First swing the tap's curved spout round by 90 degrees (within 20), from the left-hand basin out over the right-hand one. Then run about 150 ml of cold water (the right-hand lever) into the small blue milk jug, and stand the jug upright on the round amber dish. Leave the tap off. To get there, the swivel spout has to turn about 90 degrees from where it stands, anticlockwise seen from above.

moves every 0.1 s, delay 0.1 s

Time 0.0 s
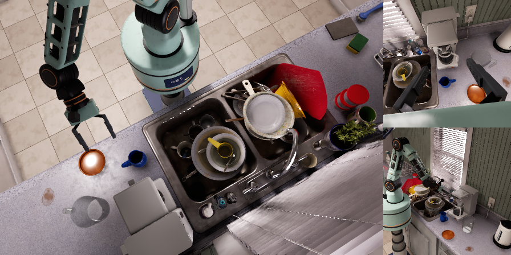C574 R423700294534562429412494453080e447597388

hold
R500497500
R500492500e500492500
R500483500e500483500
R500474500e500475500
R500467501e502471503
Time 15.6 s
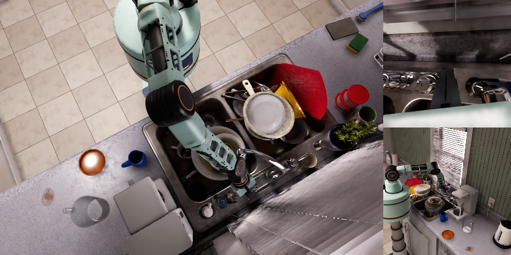C574 R558782251543576451425500434000e481664314

R494503510
R496502509
R496503508501500500500
hold
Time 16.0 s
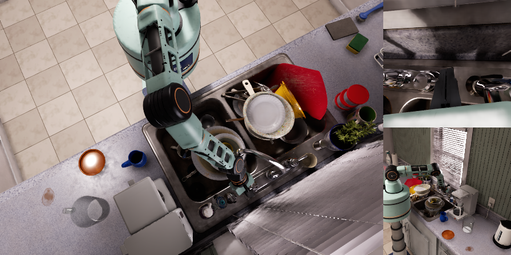C574 R557783252543575450425499434000e478665313

hold
hold
hold
hold
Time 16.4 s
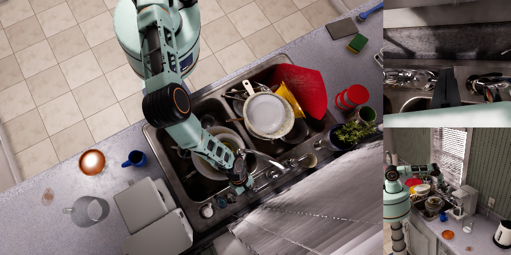C574 R557783253543575450425500434000e478665313

R497503507
hold
R497503508
R497503507
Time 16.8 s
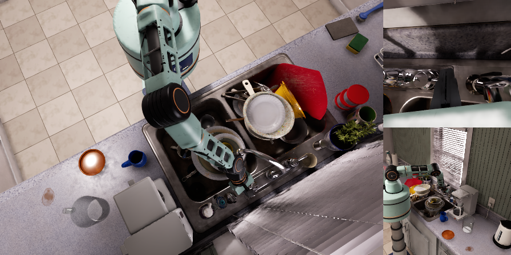C574 R556783253543575450425500434000e478665313

hold
hold
hold
hold
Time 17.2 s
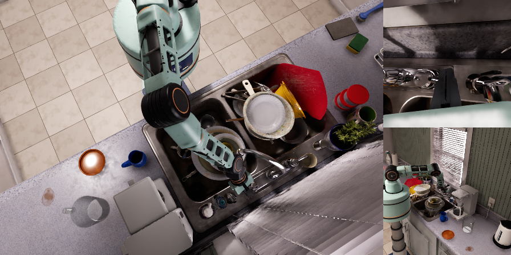C574 R556783253543575450425500434000e477665313

hold
R499500503
R500496501
R500487499
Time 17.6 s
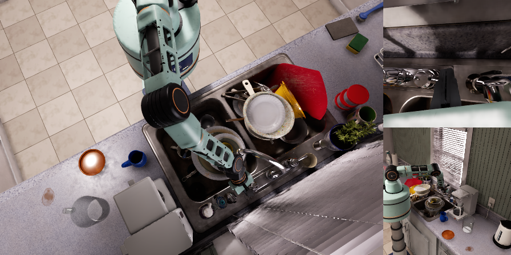C574 R556783253543575450425500434000e477665313

R499476500
R493468508
R485467519e482464501
R480471527e476467501
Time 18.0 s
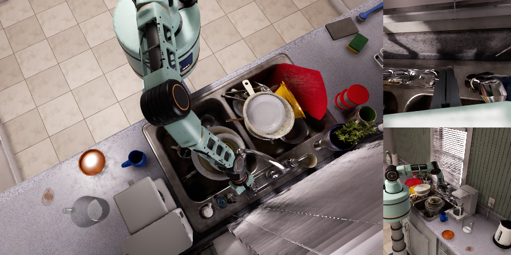C574 R556778254543575451425500434000e477659314

R480476528e476471502
R484483522
R489489515
R495494509
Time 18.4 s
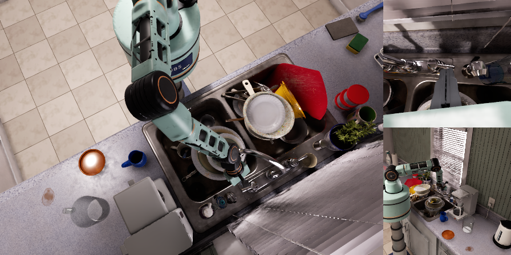C574 R550769262543575451425500434000e470649314

R497497504
hold
hold
hold
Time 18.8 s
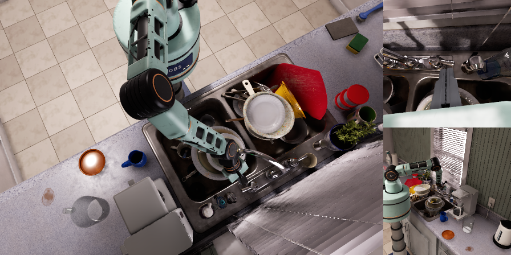C574 R548768264543576451425500434000e468648314

hold
hold
hold
hold
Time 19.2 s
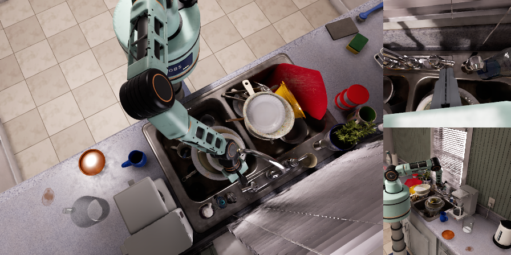C574 R548768264543576451425500434000e468648314

hold
hold
R494496503499500499500
R487492507498500498500
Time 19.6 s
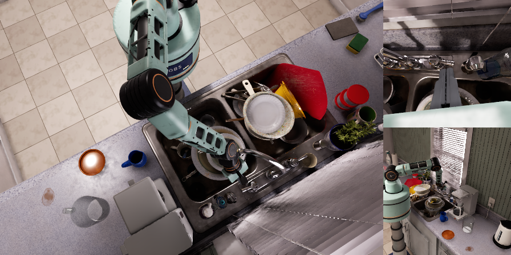C574 R548768264543576451425500434000e468648314

R472484513496501497500
R458477519494503495514
R444475525492509495500
R434477528491515494531
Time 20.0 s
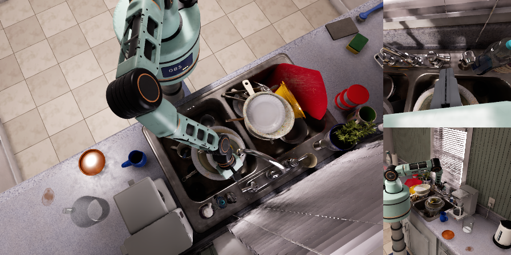C574 R541764267545573448424500435000e457646315

R428482530490522495500e438505512
R424487531490527495540e446511512
R422491532490530496524
R420494533490532496516
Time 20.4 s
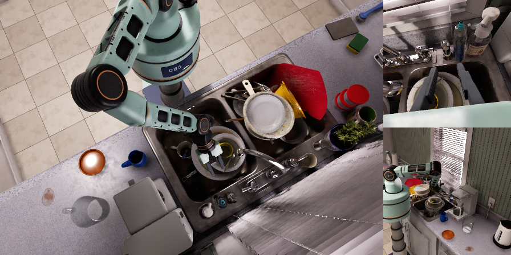C574 R519758276536564432412498452043e436647318

R419498533490532497500
R418503534489533498509
R417509535490533499500
R417515536490533500506
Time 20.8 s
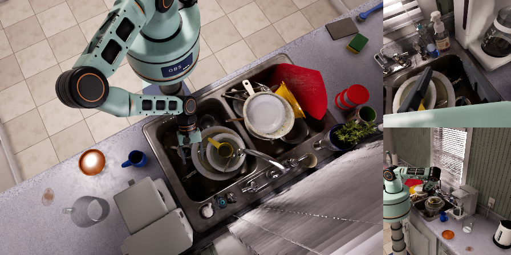C574 R493757287512555417401499485068e422656322

R416520537490533501500
R417524538490532502504e472556519
R421525537491531502500
R428524535492528502500
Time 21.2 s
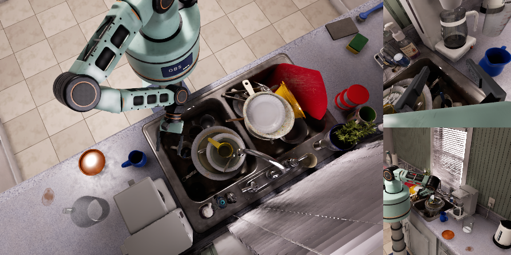C574 R466762298481546413402499521078e411673327

R444519528494522502500
R460514521495516502500
R478508512
hold
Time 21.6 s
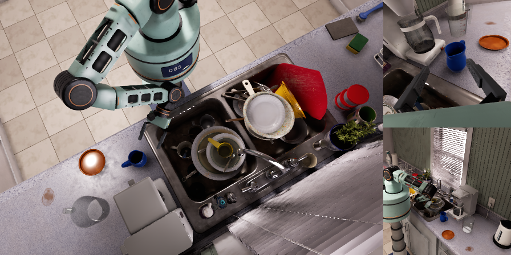C574 R447769308458539418411500546078e403685334

hold
R499500501500501500500
hold
hold
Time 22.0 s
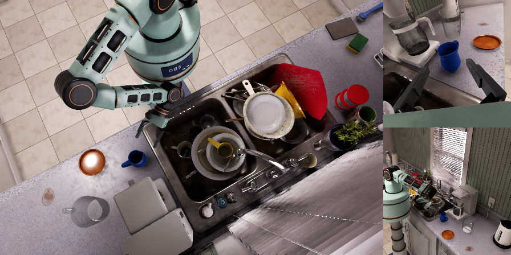C574 R444770309454537419413500549078e402688336

hold
hold
hold
hold
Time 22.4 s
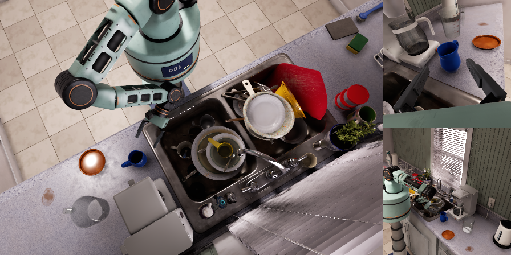C574 R444770309454537419413500550078e402688336

hold
hold
R497501496
R494503491
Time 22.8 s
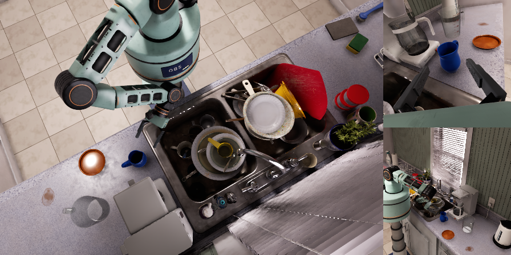C574 R444770309454537419413500550078e402688336

R487508481
R482512473
R479515468
R478516466
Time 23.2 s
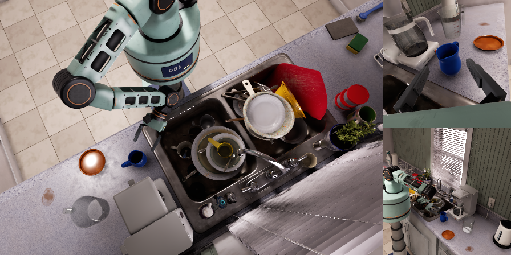C574 R441772304454537419413500550078e401686336

R480515467e499492499
R482513469
R486510475
R489508482
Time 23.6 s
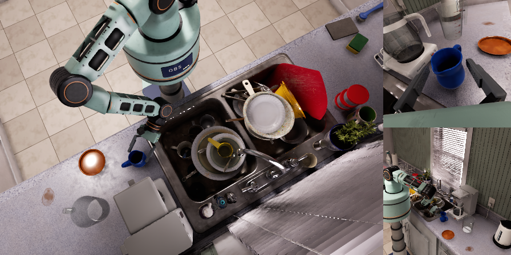C574 R434777294454537419413500550078e400684336

R494505490
hold
hold
R500500500500500500460
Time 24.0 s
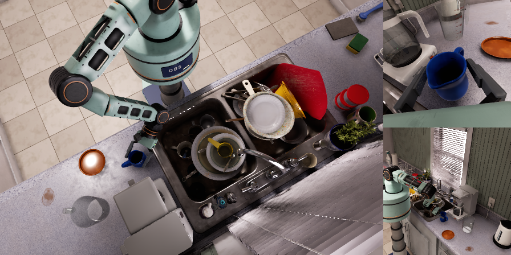C574 R431779289454537419413500550078e400683336

R500499500500500500460
R500499500500500500460
R500499501500500500460
R500500501500500500460
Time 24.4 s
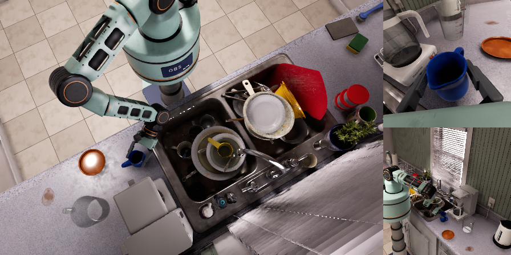C574 R431779289454537419413500550061e400683336

R500500501500500500490
R500500501500500500490
R500500500500500500490
hold
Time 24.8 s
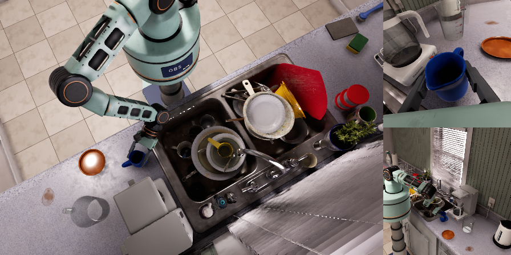C574 R431779289454537419413500550061e400683336

hold
hold
hold
hold
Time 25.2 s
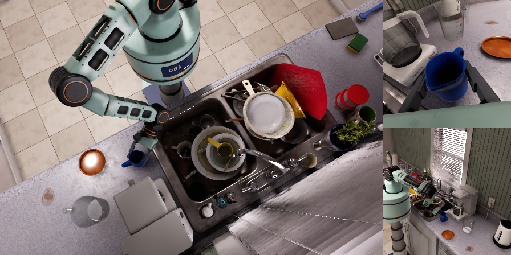C574 R431779289454537419413500550061e400683336

hold
hold
hold
hold
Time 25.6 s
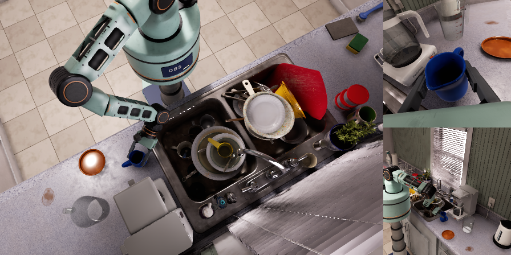C574 R431779289454537419413500550061e400683336

hold
hold
R500494501
R501486501
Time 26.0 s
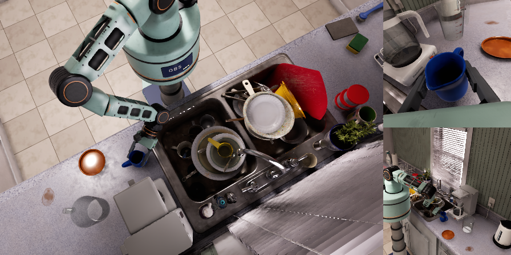C574 R431779289454537419413500550061e400683336

R505472501500498500500
R512463502500496500500
R534467506500489500500
R557478511500482500500
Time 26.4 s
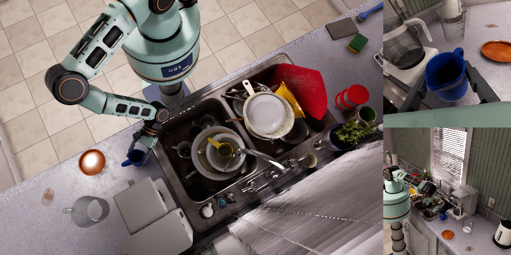C574 R433773289456538419412500548061e399678336

R576490514500476500500
R583496516499473500500e538505474
R585499517499472500500e543507473
R585500518499472500500e548507473
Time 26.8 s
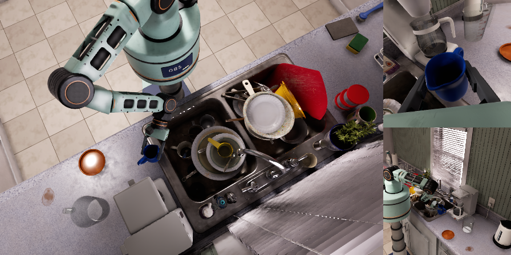C574 R453768293475538411404500527061e406676331

R586501519500472500500
R586501520500472500500
R586500521500472500500
R586500521500472500500e551504482
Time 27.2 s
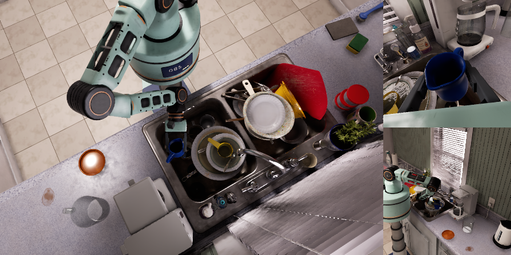C574 R481768299504538407400500496061e422678322

R586500521500472500500e552500483
R585500520500473500500e554498485
R581501511500477500500e551498488
R576503499500483500500e548498490
